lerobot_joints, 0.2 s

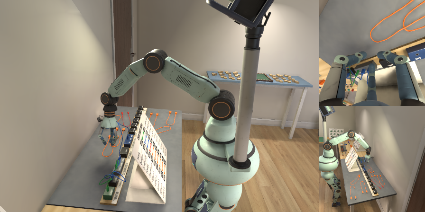R joints 12 52 82 19 46 127, 564 -65 98, -1 23 -97, -89 -45 -10, 30, tips 0 -23 147, 20 12 147, -20 12 147. Torso joints 313. Base. Camera 216 1048 843, 6 -91 -41, -100 -8 4
{"j1.pos": 11.9, "j2.pos": 51.5, "j3.pos": 82.2, "j4.pos": 19.2, "j5.pos": 46.5, "j6.pos": 126.9, "grip.pos": 21, "thumb_x.pos": 0.0, "thumb_y.pos": -23.1, "thumb_z.pos": 146.7, "index_x.pos": 19.9, "index_y.pos": 11.9, "index_z.pos": 146.7, "middle_x.pos": -20.3, "middle_y.pos": 11.6, "middle_z.pos": 146.5, "t1.pos": 312.7, "forward.pos": 0.0, "left.pos": 0.0, "turn_left.pos": 0.0}

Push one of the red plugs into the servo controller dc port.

{"j1.pos": 11.9, "j2.pos": 51.5, "j3.pos": 82.5, "j4.pos": 19.3, "j5.pos": 46.1, "j6.pos": 126.8, "grip.pos": 21, "thumb_x.pos": 0.0, "thumb_y.pos": -23.7, "thumb_z.pos": 146.8, "index_x.pos": 19.5, "index_y.pos": 11.8, "index_z.pos": 146.5, "middle_x.pos": -20.0, "middle_y.pos": 11.6, "middle_z.pos": 146.4, "t1.pos": 312.6, "forward.pos": -0.2, "left.pos": 0.1, "turn_left.pos": 0.0}
